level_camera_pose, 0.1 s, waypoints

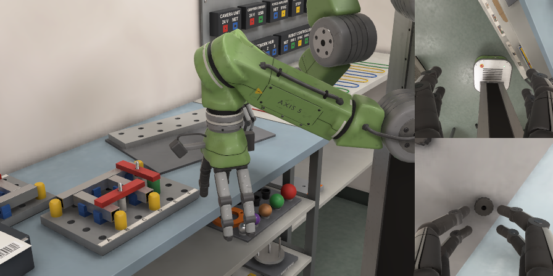R 64 568 1430, -3 100 -6, 93 0 -38, 41, tips 19 -28 146, 18 29 146, -18 29 147, -18 -28 146. L 23 452 793, 0 100 0, -26 0 96, 126, tips 18 74 147, 18 -74 147, -18 -74 147, -18 74 147. Base. Camera 606, -1 38 93, 100 2 0
R516642608497600494593500462041t500500500i500500500m500500500r500500500 L506613448500600500474500596126t500500500i500500500m500500500r500500500 B500500500

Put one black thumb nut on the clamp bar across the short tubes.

R516645608497600493593500462041t500499500
